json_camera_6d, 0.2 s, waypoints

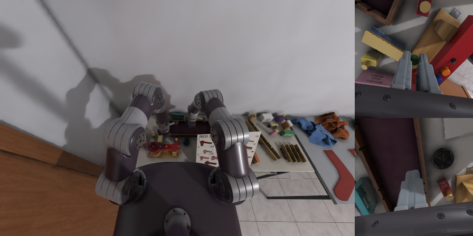R 102 70 949, 0 56 83, -1 83 -56, 0. L -84 137 880, 0 55 84, 34 79 -52, 14. Base. Head 0 56. Camera 1727, 0 -56 -83
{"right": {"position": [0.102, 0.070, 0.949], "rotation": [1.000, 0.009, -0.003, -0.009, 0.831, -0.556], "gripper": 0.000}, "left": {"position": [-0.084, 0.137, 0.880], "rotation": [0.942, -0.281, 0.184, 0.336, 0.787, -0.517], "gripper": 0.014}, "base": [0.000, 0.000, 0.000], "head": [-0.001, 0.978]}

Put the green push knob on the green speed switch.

{"right": {"position": [0.102, 0.070, 0.949], "rotation": [1.000, 0.008, -0.004, -0.009, 0.832, -0.555], "gripper": 0.000}, "left": {"position": [-0.067, 0.165, 0.852], "rotation": [0.992, -0.104, 0.071, 0.126, 0.818, -0.561], "gripper": 0.010}, "base": [0.000, 0.000, 0.000], "head": [-0.002, 0.978]}
